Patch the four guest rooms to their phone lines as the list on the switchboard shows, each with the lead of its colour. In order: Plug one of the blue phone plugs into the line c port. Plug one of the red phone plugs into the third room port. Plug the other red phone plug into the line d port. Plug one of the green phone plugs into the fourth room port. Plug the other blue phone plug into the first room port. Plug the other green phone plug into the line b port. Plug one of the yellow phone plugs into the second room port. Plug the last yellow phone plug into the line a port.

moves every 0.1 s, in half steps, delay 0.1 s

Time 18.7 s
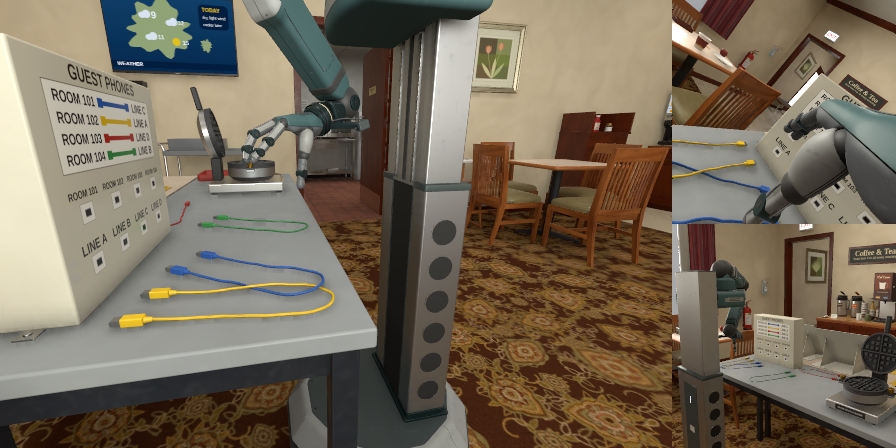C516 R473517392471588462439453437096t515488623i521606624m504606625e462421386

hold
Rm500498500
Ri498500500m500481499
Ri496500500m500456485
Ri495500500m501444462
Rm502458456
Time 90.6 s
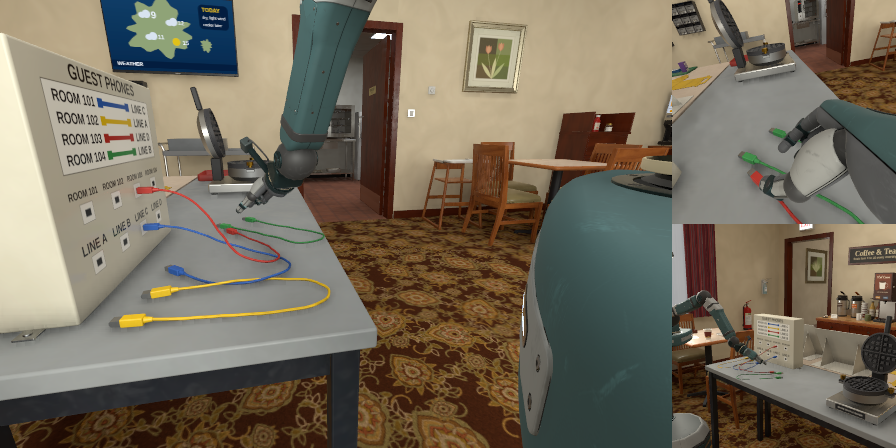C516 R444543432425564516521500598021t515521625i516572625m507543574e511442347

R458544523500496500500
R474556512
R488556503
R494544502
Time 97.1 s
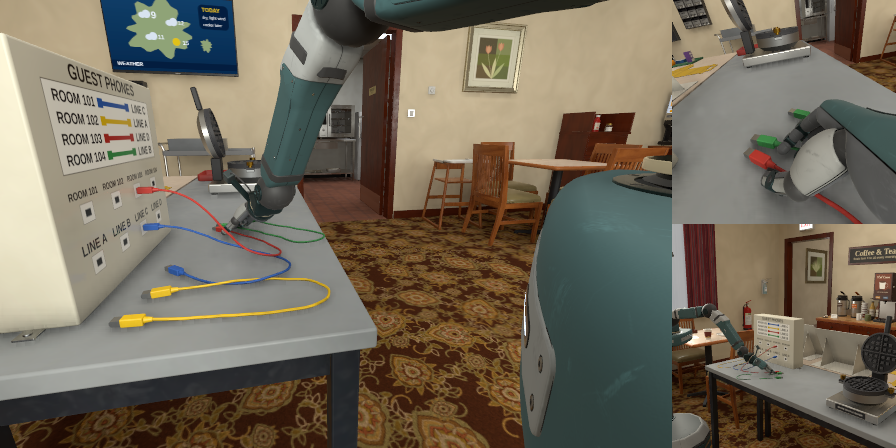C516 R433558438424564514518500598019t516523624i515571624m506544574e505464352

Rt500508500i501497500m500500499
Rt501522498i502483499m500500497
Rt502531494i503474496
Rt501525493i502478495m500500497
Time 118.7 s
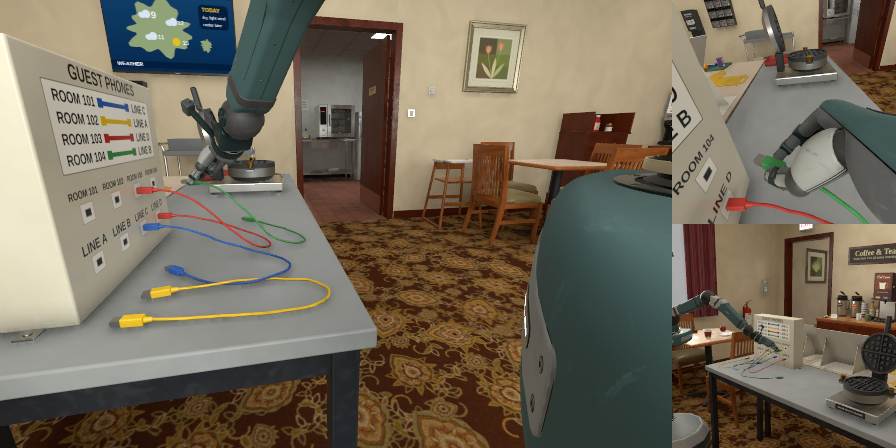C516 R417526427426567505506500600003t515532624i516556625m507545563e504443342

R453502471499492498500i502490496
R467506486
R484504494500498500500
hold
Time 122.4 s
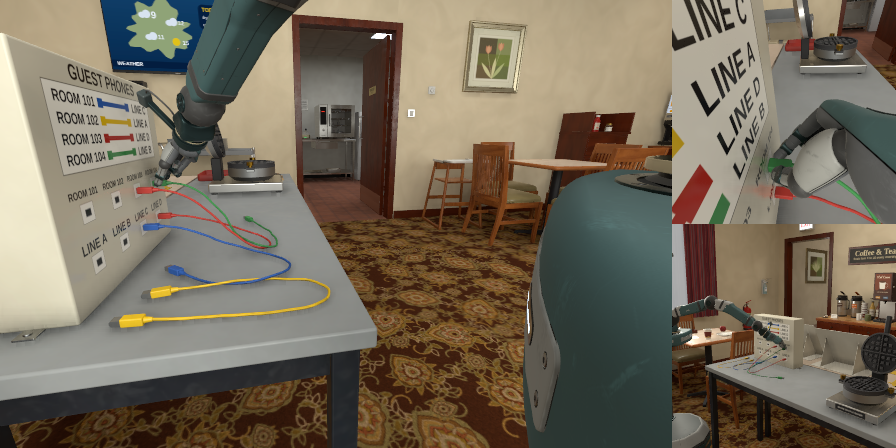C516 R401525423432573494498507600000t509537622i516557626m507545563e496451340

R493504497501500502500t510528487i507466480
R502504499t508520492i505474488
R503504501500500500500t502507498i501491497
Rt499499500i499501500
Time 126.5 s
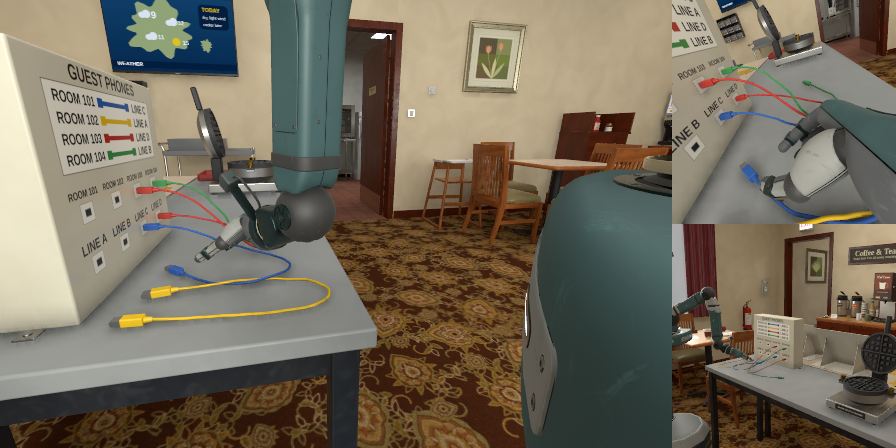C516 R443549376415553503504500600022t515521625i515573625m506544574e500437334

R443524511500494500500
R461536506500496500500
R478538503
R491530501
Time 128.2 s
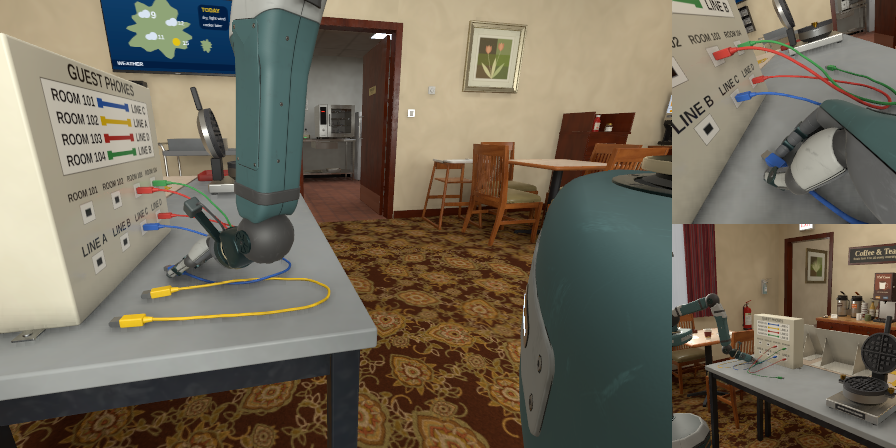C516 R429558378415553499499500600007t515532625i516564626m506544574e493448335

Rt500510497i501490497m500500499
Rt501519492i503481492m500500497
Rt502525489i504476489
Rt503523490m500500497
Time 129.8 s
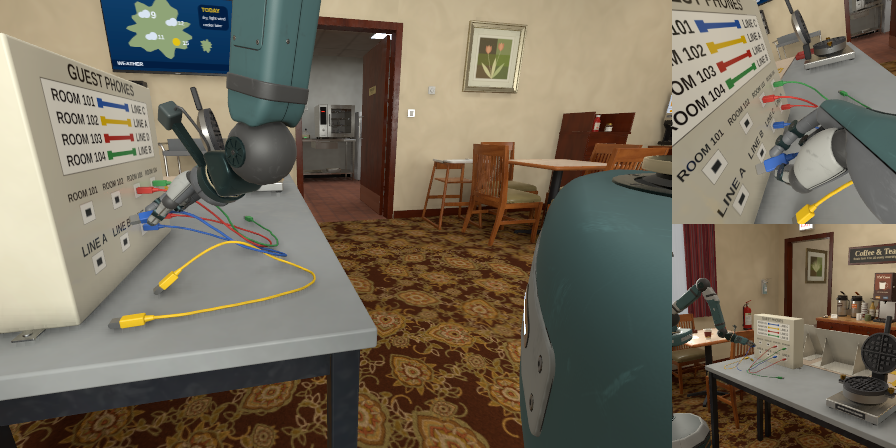C516 R430528362416553492491500600000t507540622i522557625m506544564e504421319

R462494479500492500500
R472504490
R488502496500498500500
hold
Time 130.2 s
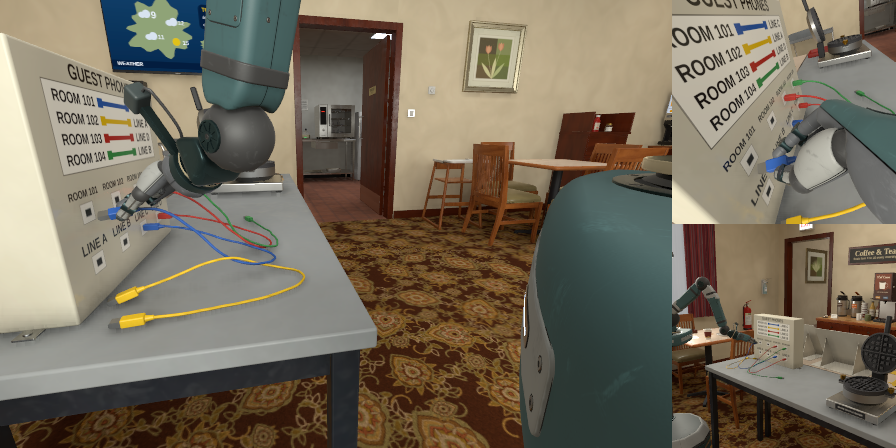C516 R424526357416553488485500599000t506540622i518559625m506545562e503420316

hold
hold
Rt510518494i501479491
Rt510515495i501482492
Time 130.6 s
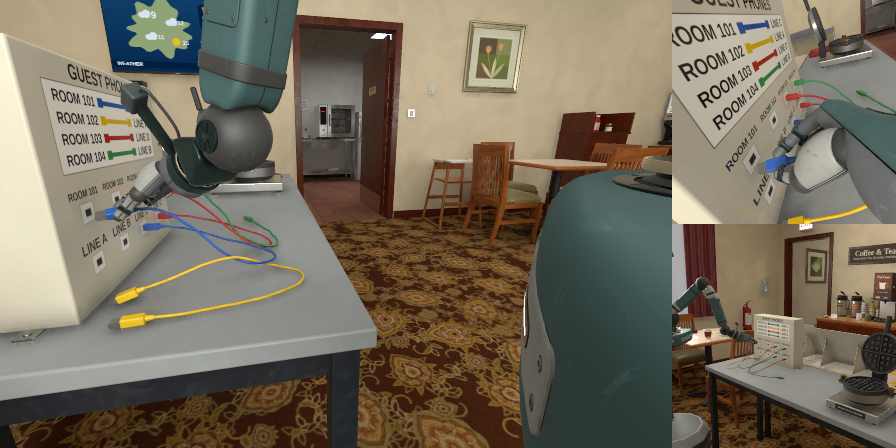C516 R423526357416553487485500599000t506540622i518559625m506545562e503420316

Rt510514496i501484494
Rt509514496i502485495
Rt507513496i502486495
Ri502487495
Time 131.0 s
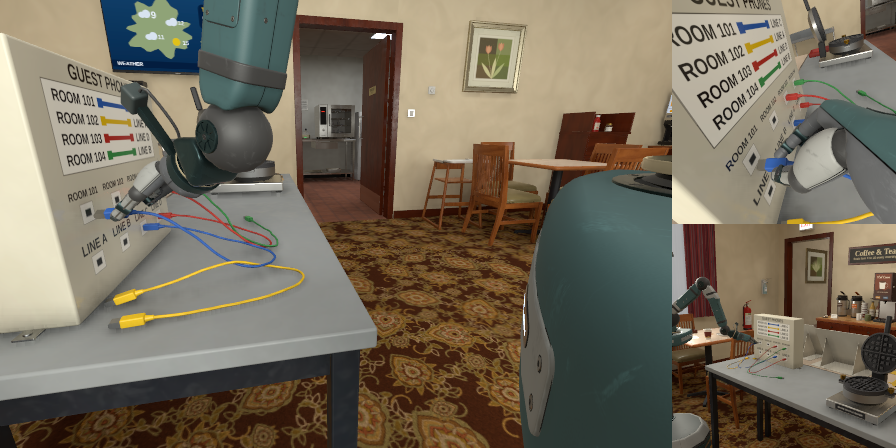C516 R423526357416553487485500599000t509537624i516559625m506545562e503420316

Rt504513496
Rt503512496
R498500501
R498500504492502498500i502488496
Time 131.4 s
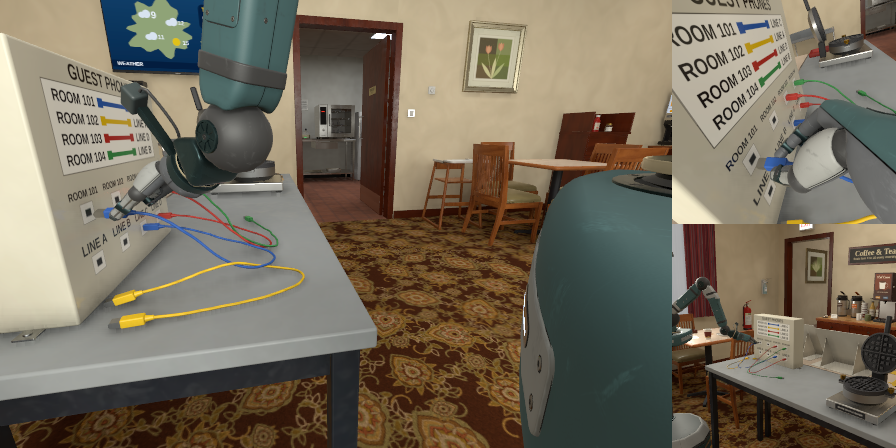C516 R423526357416553487485500599001t510537624i516560625m507545562e503420316

R496500505486506497500t503511497
R494498506484506498500t502511497
R493500504484506498500
R495500503486506497500t502512496
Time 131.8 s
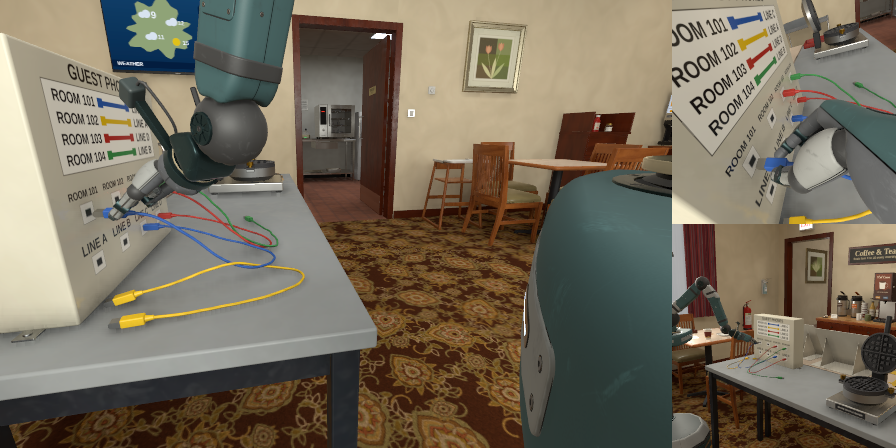C516 R422526357417553486488508599001t509536624i516559625m506545562e503419316

R498500504489504498500
hold
hold
R500500500500500500500
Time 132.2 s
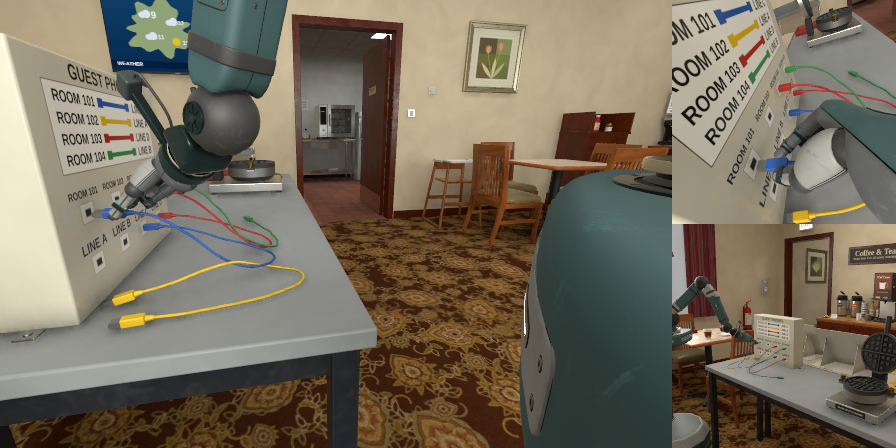C516 R422526358417553484491516598000t507537623i516559625m506545562e504418315

hold
hold
R495498503
R492496505
hold
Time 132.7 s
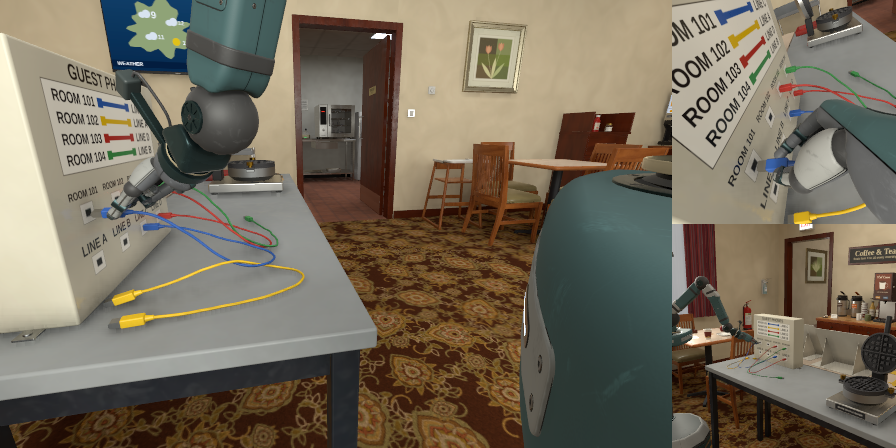C516 R421526358417553484491516598000t507537623i516559625m506545562e504418315

hold
R500500500
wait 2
R497500499
R494500499
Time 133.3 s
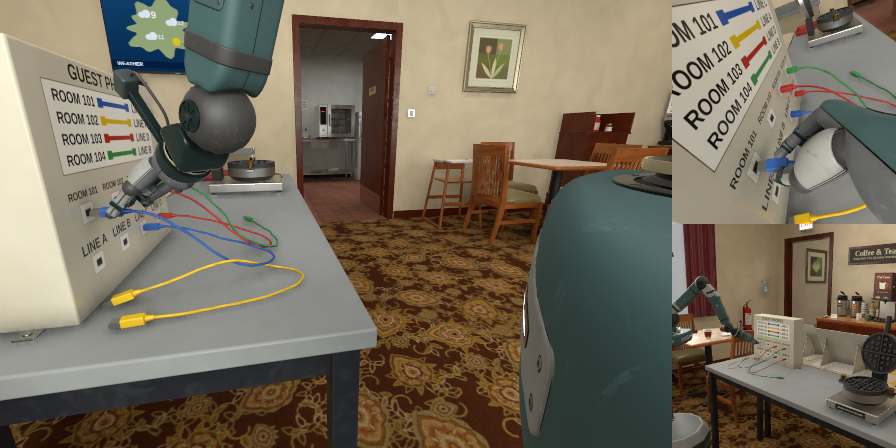C516 R420526359417553484491516598000t507537623i516559625m506545562e504418315

R492500498
R492500498500500500500
R494500499
R494500499
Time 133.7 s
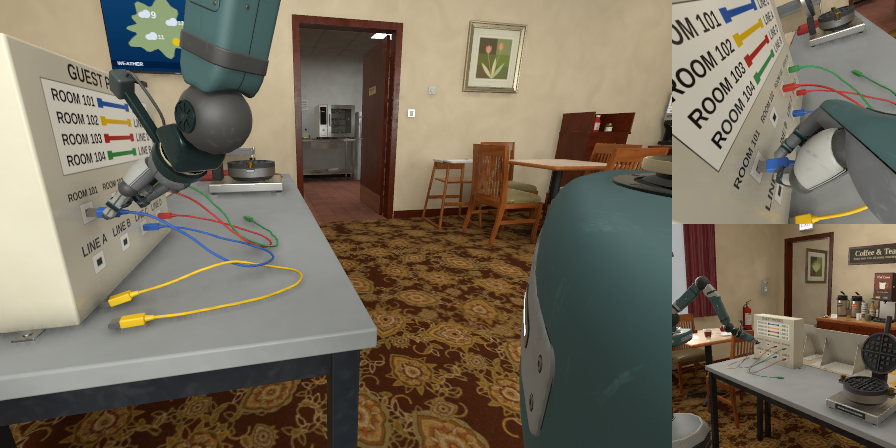C516 R419526358417553484491516598000t506538623i516559625m506545562e503419315

hold
R494500499
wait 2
R494500499494502499500i502487496
R494498499489504498500
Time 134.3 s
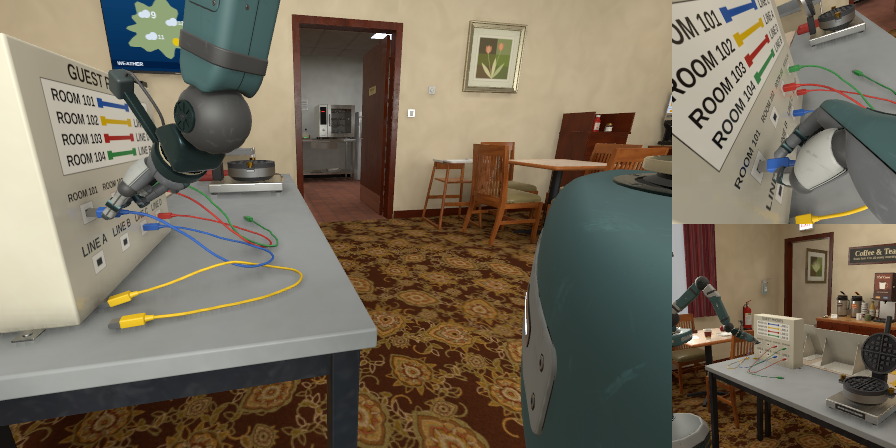C516 R419526358417553483491517598000t506538623i516559625m506545562e503419315

R493498497489504498500
R492500496489504498500
R492500496490504499500
R491500497493502500500
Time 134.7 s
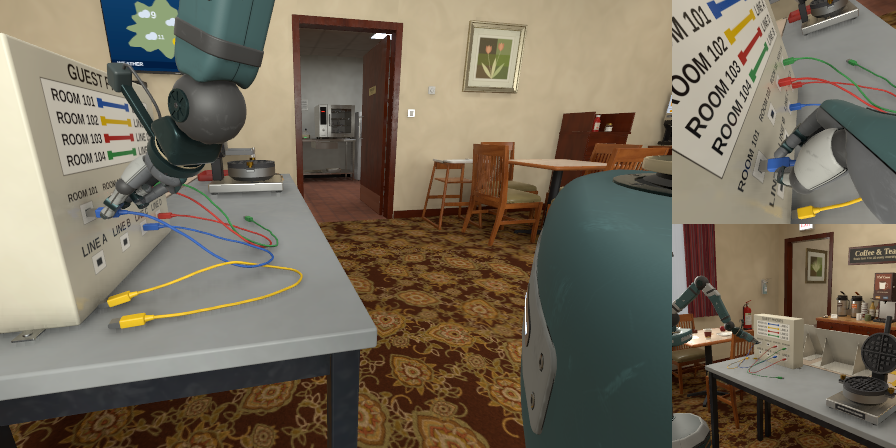C516 R419526358417553482495526597000t505538622i516560626m506545562e504418314

R490500495
hold
R491500497
R491500497500500500500
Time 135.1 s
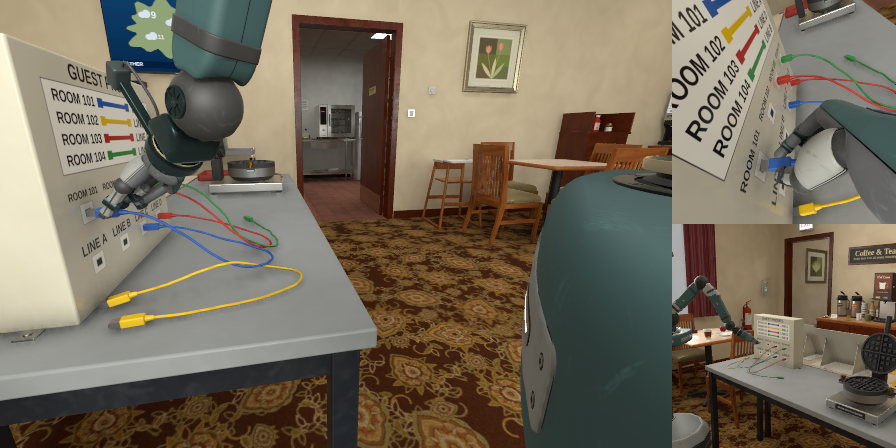C516 R418525358417553481496528596000t505539622i516560626m506545562e504418314

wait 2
Rt506515495i503479492m500500501
Rt507519493i504476489
R491500497
R490500495
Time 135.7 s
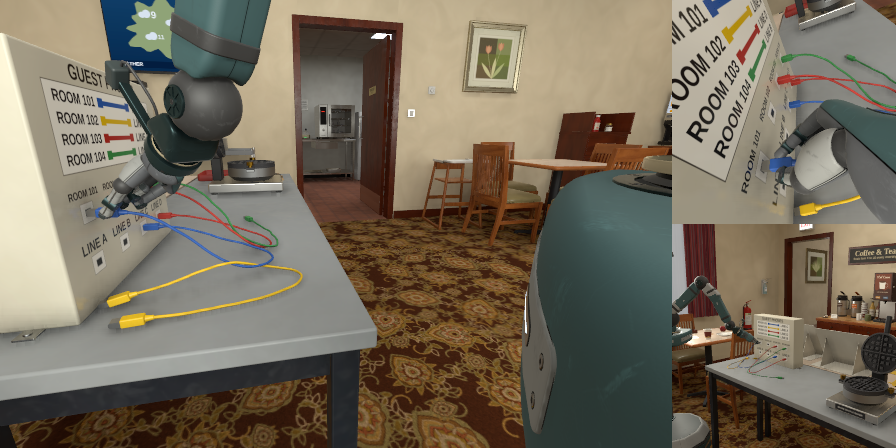C516 R418525358417553481496528596000t504539622i516559626m507545563e504418314

R487498494500498500500i503477490
R487498494
hold
hold
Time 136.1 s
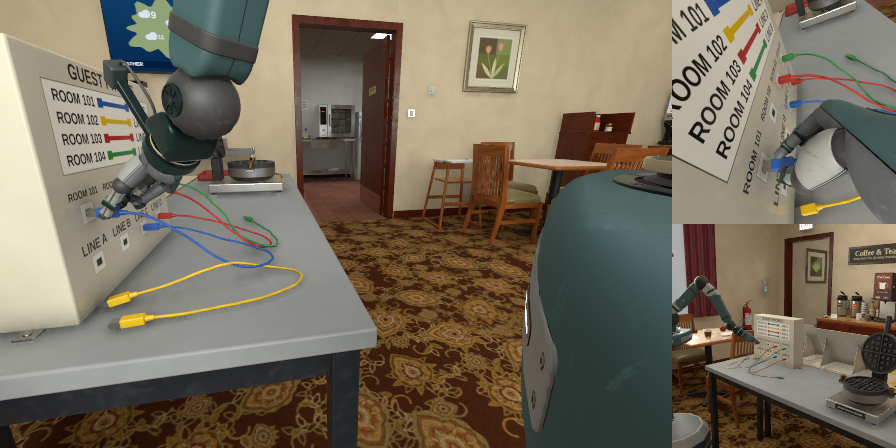C516 R418525358417553481496528596000t502540621i516559625m507545563e504418314

R494500494504498502500t510516495i504479491m500500499
R498502497508496504500t510512497i503482493
R498502497513494506500t510510498i503484494
R498502497518492505500t508509498i502486495
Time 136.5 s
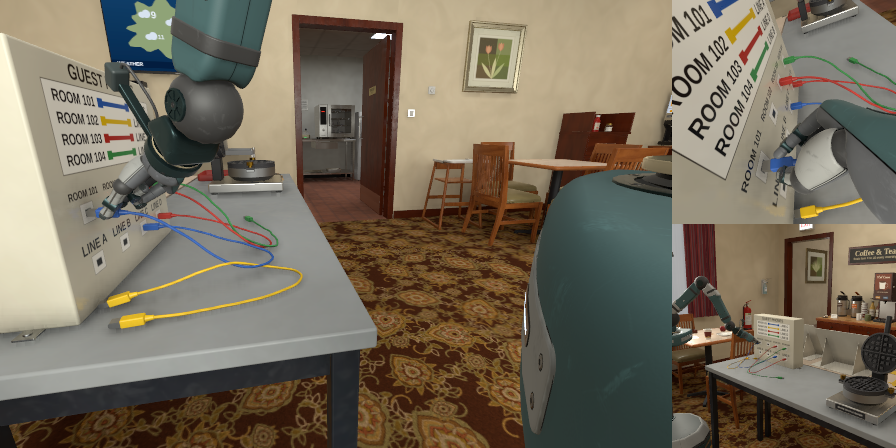C516 R418525358417553482495526596000t504540622i517559625m507545563e504418314

R498504497520490506500t507508498i502487495
R498504497520492506500t506508498i501488496
R496504498515494505500i501489496
R496502498512496504500t505507499
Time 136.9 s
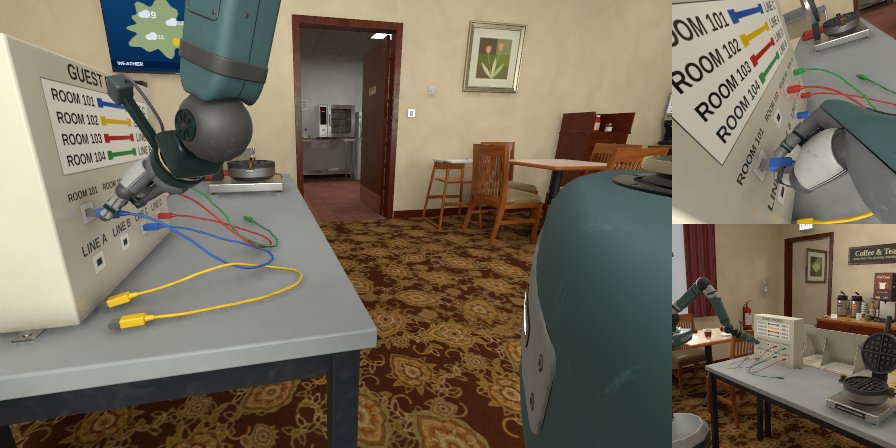C516 R418526358416552484488511599000t506538622i517560625m507545562e502420315

hold
Ri501489497
Ri501490497
Rt505508498
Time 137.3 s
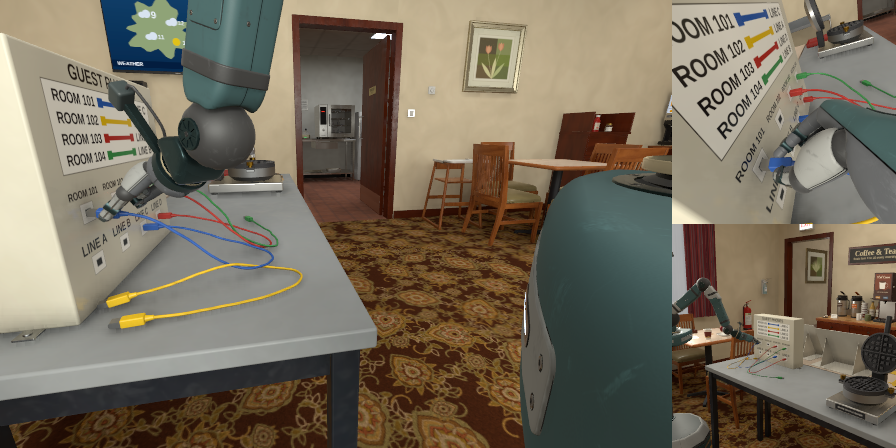C516 R418526358415551485487507599000t507538623i517560625m507545562e501421316

Rt505506499i500491497
R498502497t506505499i500492498m500500501
R501502497t506503499i500494498
Rm500500503
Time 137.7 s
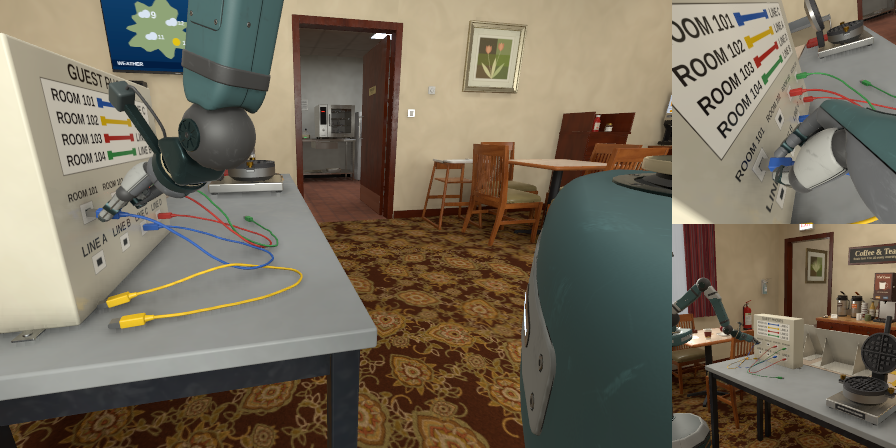C516 R418526358415551485487507599000t508537623i516560626m507545563e501421316

Rt505503500i500495499m500499503
Rm500499503
Rt504503500i500496499m500499503
hold
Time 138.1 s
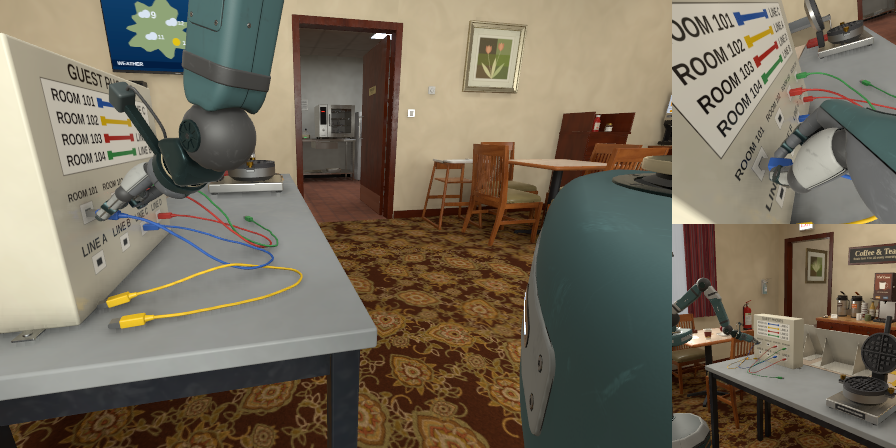C516 R418526357415551485487507599001t511536624i516560626m507544566e501421316

Rm500500502
Rm500500502
hold
Rt502505499i501495499m500500502
R500498500t501511497i502490497m499500500
R500496500t501516494i503484494m500501498
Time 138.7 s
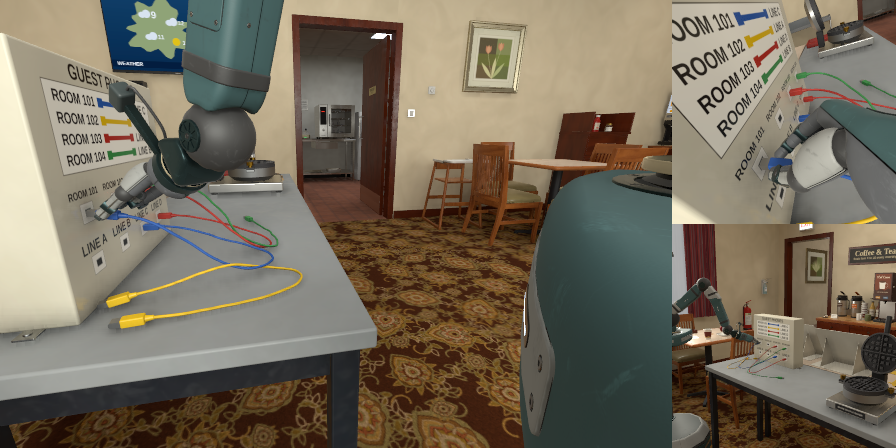C516 R418526357415551485487507599001t511536624i516560626m507543569e501421316

R499496498t501517493i503482493m500500497
R497496499t501517494m500500497
R496496498m500500497
R495498496m500500497
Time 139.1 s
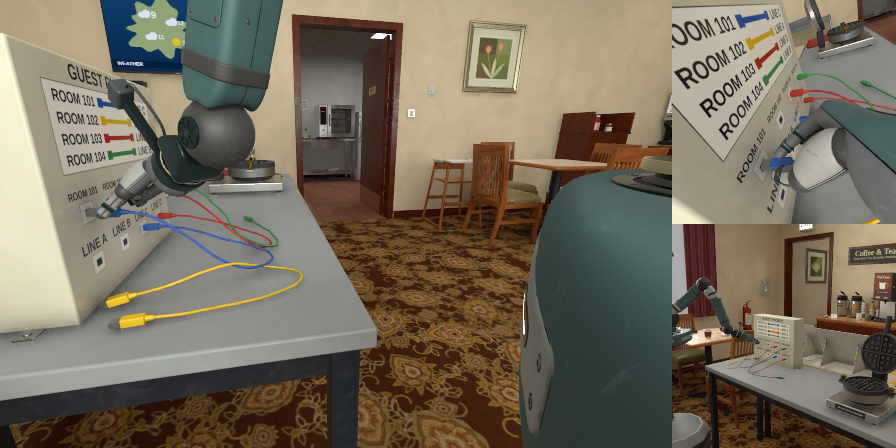C516 R418526358415551485487507599000t508538623i516559625m506544566e501421316

R495498496500498500500
R492500496i502482493m500501498
hold
hold
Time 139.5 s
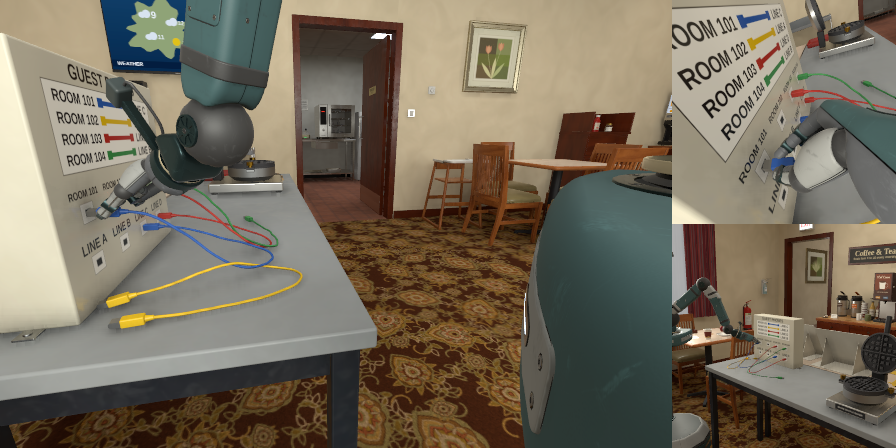C516 R418525357415551485486507599000t507538623i516560625m507545563e501421316

R503500498500500500500
R513500498500502500500t503515495
R525504502500504500500
R536510507500506500500
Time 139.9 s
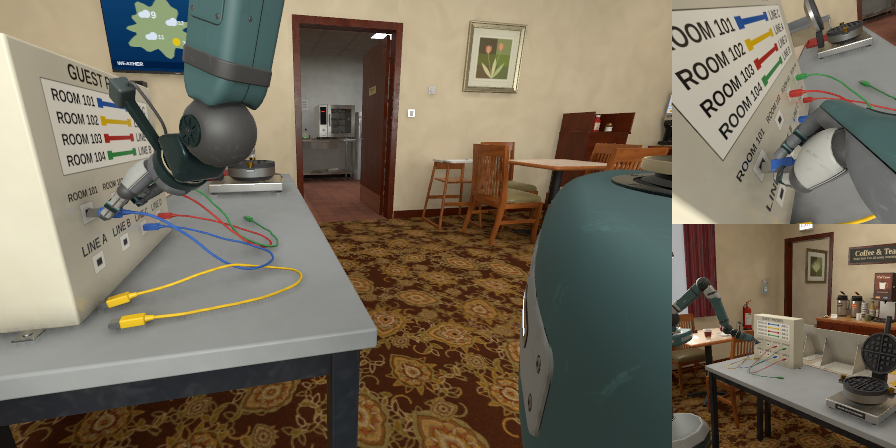C516 R420525357415551486487507599000t505538623i516558625m506545563e502420316

R537522516502506499500
R533534524503506498500
R521544532505504497500
R511550538506504494500
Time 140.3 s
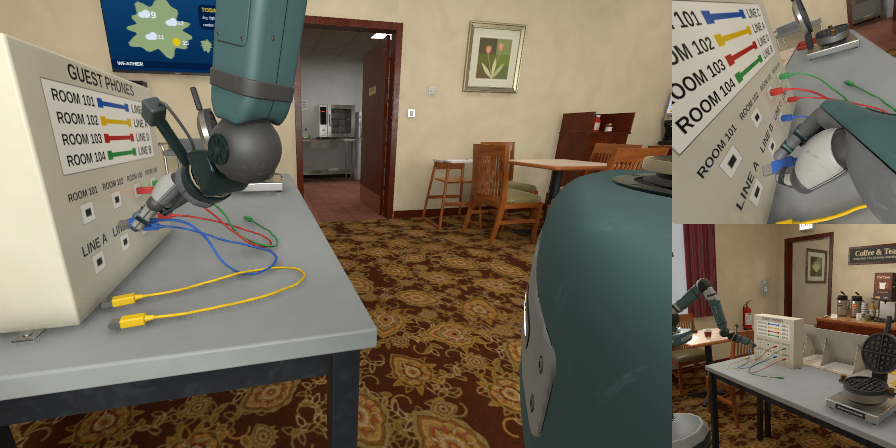C516 R427531361415552490491506599000t503538622i516557625m507545563e502422319

R507554541506502494500
R506554539506502494500
R508556533507502496500
R506556527505502497500
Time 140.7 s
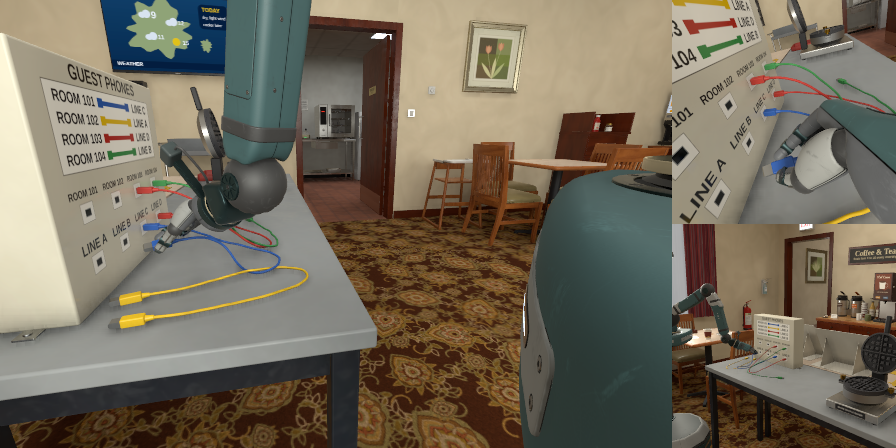C516 R428542369417556493493502600000t503538622i516557625m507545563e498431326

R504556517t509515495i503485494
R503552508
R504542502
R503530501t509516495i502486495
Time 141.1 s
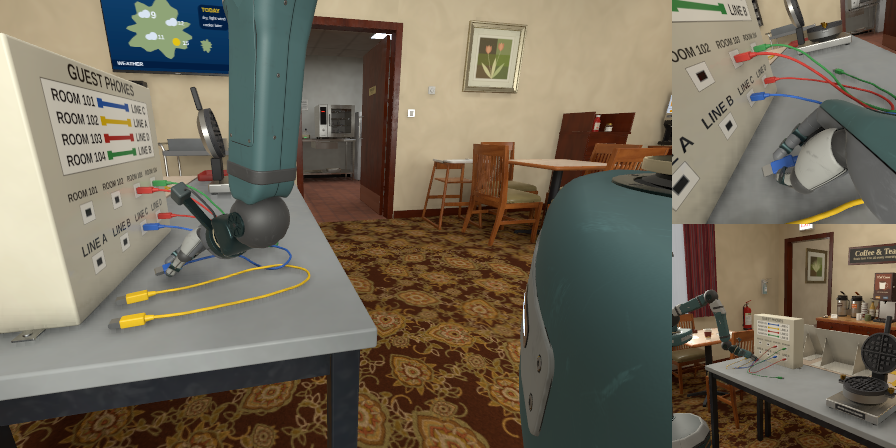C516 R429555372418557495494500600000t503539622i517557625m506545563e494442331

R501514502
Rt506515495
hold
hold
